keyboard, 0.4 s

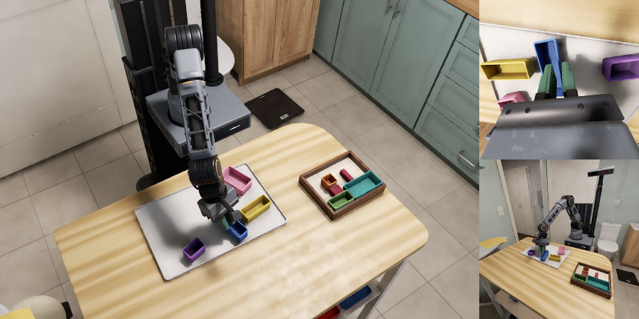R -36 1006 614, 26 94 -22, -70 3 -71, 14. Base. Camera 1930, 0 77 64, 100 0 0

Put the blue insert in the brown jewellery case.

> f14
